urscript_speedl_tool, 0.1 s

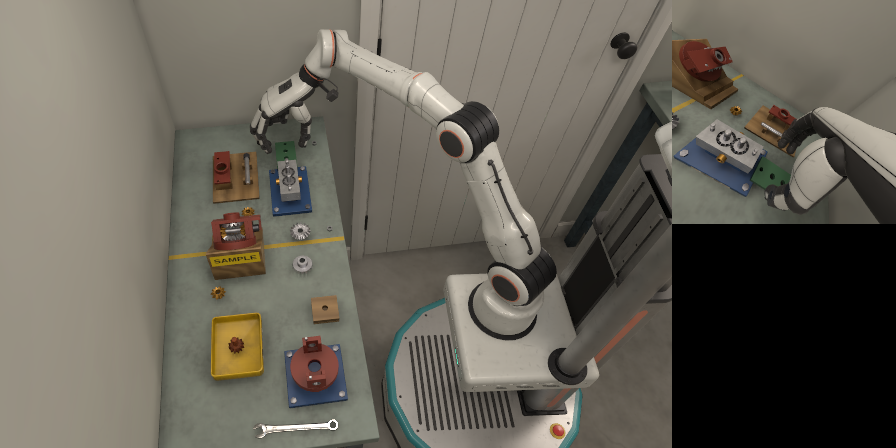R -139 1062 1041, 0 99 -10, -99 -2 -14, 71, tips 21 20 177, 34 112 178, 9 112 178, -14 57 94, -30 56 84. Base. Camera 1147, 0 81 59, 100 0 0

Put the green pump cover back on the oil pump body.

speedl(in_tool([-0.068, 0.003, 0.010, 0.00, 0.00, 0.00]), a=5)
rq_move(123)
set_thumb([0.000, 0.000, 0.000])
set_index([0.000, 0.000, 0.000])
set_middle([0.000, 0.000, 0.000])
set_ring([0.000, 0.000, 0.000])
set_little([0.000, 0.000, 0.000])
set_base([0.000, 0.000, 0.00])
